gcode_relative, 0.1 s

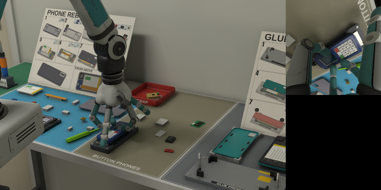R 417 -174 30, 0 0 -100, 20 98 0, 35, tips 0 -26 131, 111 -36 130, 15 20 131, -15 21 132, -113 -37 129. Base. Camera -682 -700 644, 86 34 -39, 35 -93 -4

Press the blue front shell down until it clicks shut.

G91 G1 X-0.5 Y-0.2 Z-3.5 A0.0 B0.0 C0.0 S36.5
